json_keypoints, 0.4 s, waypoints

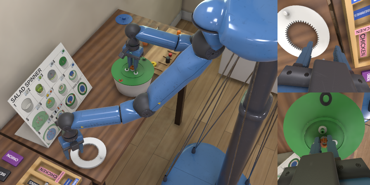R 510 -15 139, 0 0 -100, -100 -5 0, 20. L 510 522 56, 1 0 -100, 51 86 0, 56. Base. Camera -179 1187 1458, 32 -59 -74, -88 -48 0
{"right": {"points": [510.0, -15.2, 259.4, 529.6, -14.3, 139.4, 490.1, -16.3, 139.4]}, "left": {"points": [509.0, 522.0, 176.2, 529.0, 554.6, 56.3, 490.2, 489.0, 56.2]}, "base": [0.0, 0.0, 0.000]}

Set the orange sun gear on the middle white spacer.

{"right": {"points": [509.6, -16.1, 250.9, 519.6, -15.6, 130.9, 499.6, -16.6, 130.9]}, "left": {"points": [508.7, 521.7, 176.7, 528.7, 554.3, 56.7, 489.9, 488.7, 56.7]}, "base": [0.1, 0.0, 0.000]}
